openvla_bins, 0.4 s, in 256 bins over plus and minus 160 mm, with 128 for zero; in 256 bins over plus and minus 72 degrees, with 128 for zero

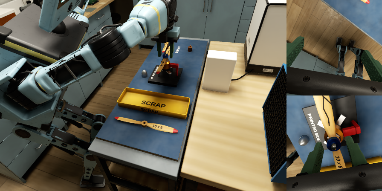R 101 -186 851, 9 74 67, 93 17 -32, 44. L -14 -477 986, 9 74 67, 2 67 -74, 110. Base. Camera 577, -9 -74 -67

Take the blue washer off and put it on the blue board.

128 128 128 128 128 128 9 128 128 128 128 128 128 255 128 128 128
